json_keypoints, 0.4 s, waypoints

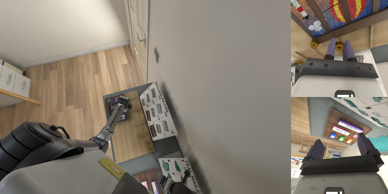R 74 -210 1077, -20 7 -98, -7 -100 -6, 94. L 321 298 901, -1 -1 -100, 96 29 -1, 24. Base. Camera 206 31 1796, 30 20 -93, 56 -83 0
{"right": {"points": [98.8, -219.0, 1194.3, 78.2, -153.7, 1080.5, 70.4, -267.2, 1073.8]}, "left": {"points": [321.6, 298.5, 1021.0, 341.6, 304.0, 900.8, 299.9, 291.4, 901.2]}, "base": [0.0, 0.0, 0.000]}

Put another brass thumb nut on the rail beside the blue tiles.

{"right": {"points": [98.9, -219.0, 1194.4, 78.3, -153.7, 1080.6, 70.6, -267.2, 1073.9]}, "left": {"points": [387.2, 395.7, 1020.6, 392.6, 403.8, 900.6, 380.5, 387.2, 900.7]}, "base": [0.0, -0.1, 0.000]}
